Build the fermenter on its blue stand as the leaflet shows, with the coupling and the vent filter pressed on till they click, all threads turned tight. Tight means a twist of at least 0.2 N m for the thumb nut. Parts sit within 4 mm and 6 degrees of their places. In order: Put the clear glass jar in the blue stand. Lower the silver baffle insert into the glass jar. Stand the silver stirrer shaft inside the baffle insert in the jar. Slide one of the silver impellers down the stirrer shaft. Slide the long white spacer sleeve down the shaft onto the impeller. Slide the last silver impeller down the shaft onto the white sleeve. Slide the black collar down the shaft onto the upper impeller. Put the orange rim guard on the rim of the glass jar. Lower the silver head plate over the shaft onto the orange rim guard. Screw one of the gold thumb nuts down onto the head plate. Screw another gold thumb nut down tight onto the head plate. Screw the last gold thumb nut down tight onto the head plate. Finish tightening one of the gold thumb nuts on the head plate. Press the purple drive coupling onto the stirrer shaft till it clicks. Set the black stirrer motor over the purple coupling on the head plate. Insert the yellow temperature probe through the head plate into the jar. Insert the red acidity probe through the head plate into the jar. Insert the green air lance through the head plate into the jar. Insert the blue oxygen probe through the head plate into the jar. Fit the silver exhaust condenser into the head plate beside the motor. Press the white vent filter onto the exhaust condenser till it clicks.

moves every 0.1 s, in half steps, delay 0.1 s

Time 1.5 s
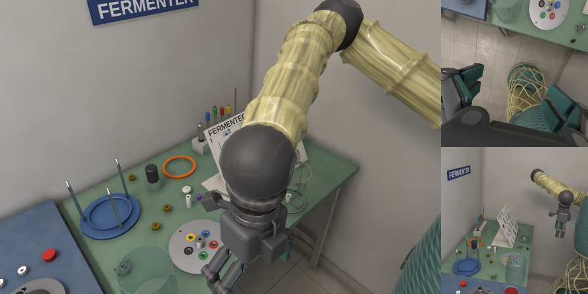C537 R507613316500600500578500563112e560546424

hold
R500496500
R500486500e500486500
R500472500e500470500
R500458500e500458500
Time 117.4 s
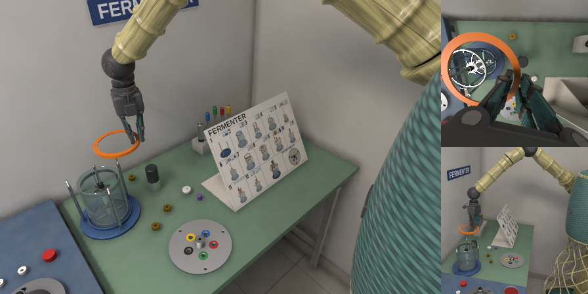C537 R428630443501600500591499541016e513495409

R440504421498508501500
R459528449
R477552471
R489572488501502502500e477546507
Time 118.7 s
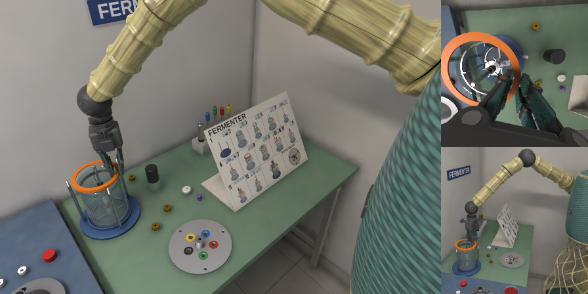C537 R413647424501600500594499535016e500510399

R501522502
R498516501
hold
hold
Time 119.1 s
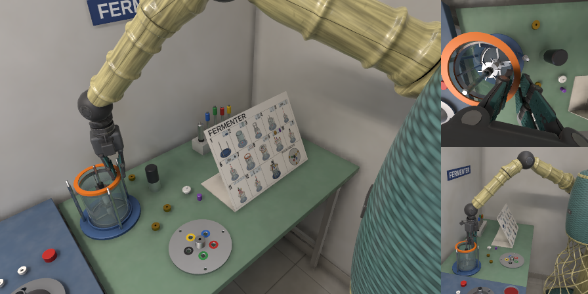C537 R413652425502600500594498535016e498514399

hold
hold
R502502499500500500513
hold
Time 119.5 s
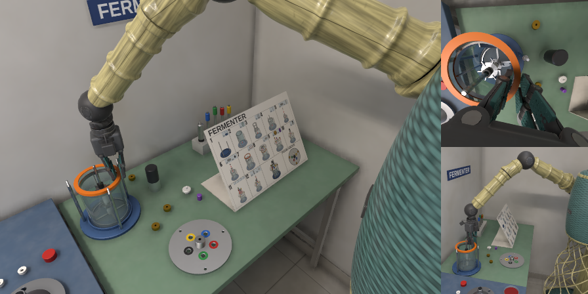C537 R413652425502600500594498535016e498514399

hold
hold
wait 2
R501476497500498500500
R504454496500496500500
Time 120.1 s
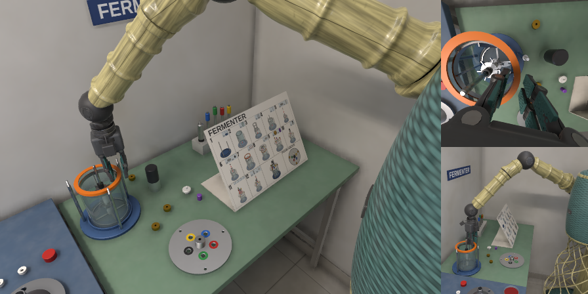C537 R414652425502600500594498535029e498514399

R519446488501488502500
R537458479500478500506
R562478467500464500500
R580502455500450500506
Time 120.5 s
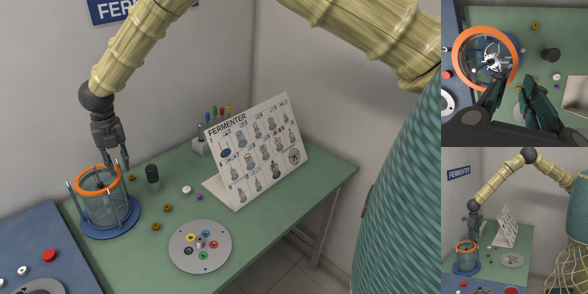C537 R418643422501600501590499544034e503504398

R594530446500442500500
R600554441499438498504
R600570441499438498500
R596576445497440499504
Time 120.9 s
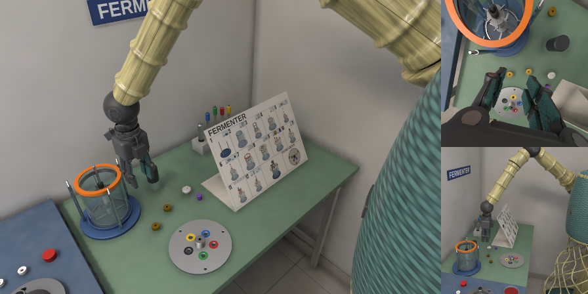C537 R437648411500600501565499576044e509495399

R594578446497442499500
R596580445499442498504
R593578444499442498500
R588572447499444498503
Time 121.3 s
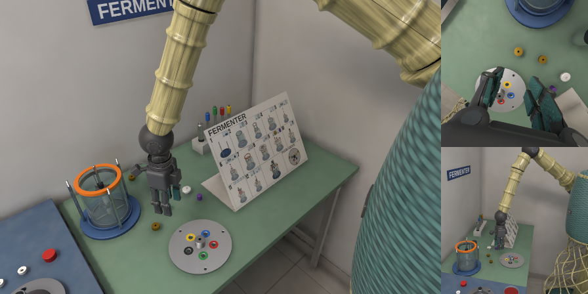C537 R455662401500600500531500595051e507497400

R574562456499454498500
R561550465500464500500
R538530478500476500500
R522516487499486498500
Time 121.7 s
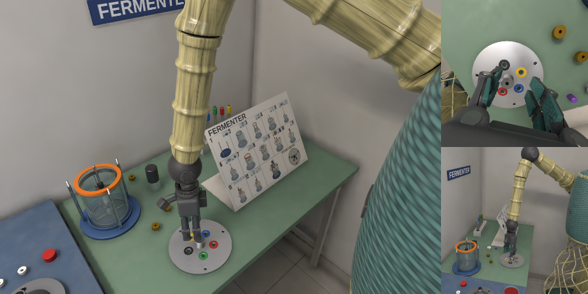C537 R474678390500600500490500599055e502504393

R511508495
hold
hold
hold
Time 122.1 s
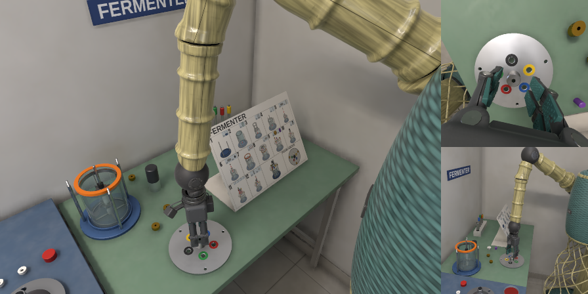C537 R477681388501600499484501599055e500505392

R502520499500500500495
R506542499500500500488
R505546497
R502534499
